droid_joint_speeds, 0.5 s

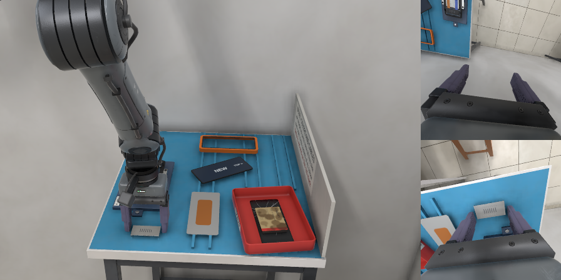R joints -52 8 4 94 -11 -42 11, 14 -309 15, 0 0 -100, 0 100 0, 71. L joints 15 -8 -45 98 11 -115 36, 387 -65 340, 0 0 -100, 0 100 0, 94. Torso joints 698. Base. Camera -737 -472 655, 87 3 -49, 4 -100 2

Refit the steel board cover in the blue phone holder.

[0.00, 0.00, 0.00, 0.00, 0.00, 0.00, 0.00, 0.44, 0.00, 0.00, 0.00, 0.00, 0.00, 0.00, 0.00, 0.00, 0.000, 0.000, 0.000, 0.000]
